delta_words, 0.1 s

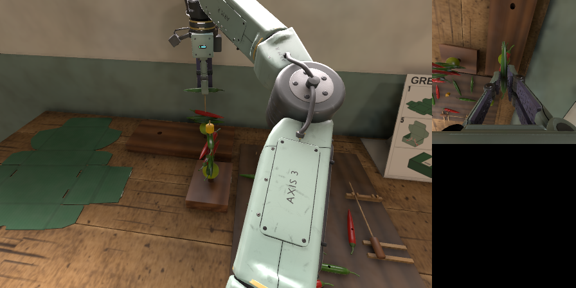R -32 272 580, 0 100 0, -2 0 100, 12. Base. Camera 1358, 0 65 76, 100 0 0

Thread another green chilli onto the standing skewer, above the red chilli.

R right 1 down 23 tipaway 0 close 3
